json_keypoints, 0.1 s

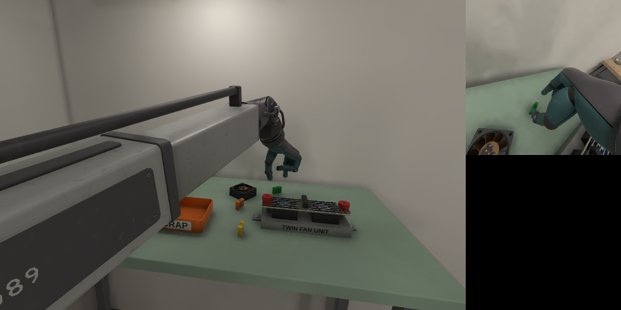R 869 -182 905, 12 12 -98, 69 -72 -1, 21, tips 15 19 122, 15 76 123, 6 36 87, -9 31 79, -18 33 70. Base. Camera 172 -242 1157, 92 27 -27, 29 -96 2
{"arm": {"points": [854.5, -196.9, 1023.5, 854.5, -167.0, 905.5, 883.4, -196.9, 905.2], "thumb": [15.3, 19.3, 121.9], "index": [15.1, 75.5, 123.3], "middle": [6.2, 36.0, 86.9], "ring": [-8.7, 31.3, 78.5], "little": [-18.0, 32.5, 70.1]}, "base": [0.0, 0.0, 0.000]}

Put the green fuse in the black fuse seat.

{"arm": {"points": [853.5, -197.3, 1001.1, 854.3, -167.4, 883.0, 882.7, -198.1, 882.9], "thumb": [15.1, 19.1, 121.9], "index": [15.1, 75.9, 122.7], "ring": [-8.8, 31.3, 78.4], "little": [-18.4, 32.0, 70.8]}, "base": [-0.1, 0.0, 0.000]}
